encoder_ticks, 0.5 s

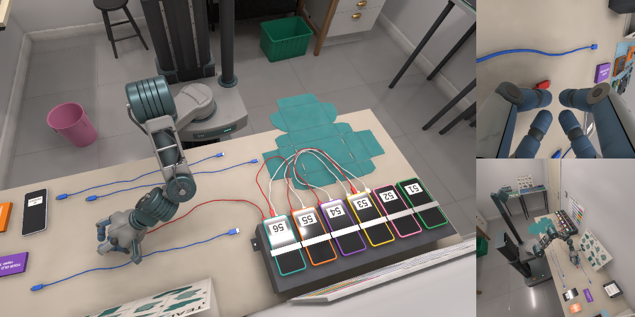R joints 58 -62 35 108 58 26 107, 512 -375 878, 0 -76 -64, -71 -46 54, 19, tips 0 -19 157, 19 0 158, 0 19 157, -19 0 157. Torso joints 520. Base. Camera 779 -64 1668, -47 17 -86, 29 96 2
2706,1339,2448,3277,2706,2341,3268,19,0,-19,157,19,0,158,0,19,157,-19,0,157,520,0,0,2048

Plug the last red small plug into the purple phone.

2721,1346,2527,3213,2698,2329,3281,17,0,-18,158,18,0,158,0,18,157,-18,0,158,521,0,0,2048
